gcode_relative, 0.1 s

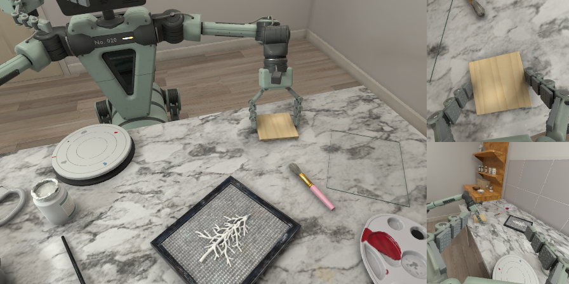R 427 -42 335, 56 81 -19, 81 -58 -10, 116. L 573 423 12, 42 -8 -91, -18 -98 0, 109. Camera 1149 115 549, -71 15 -68, 25 97 -4

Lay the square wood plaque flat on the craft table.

T1 G91 G1 X0.0 Y0.1 Z0.0
T2 G91 G1 X-0.1 Y0.1 Z0.0 A0.1 B-0.1 C0.1 S116.0
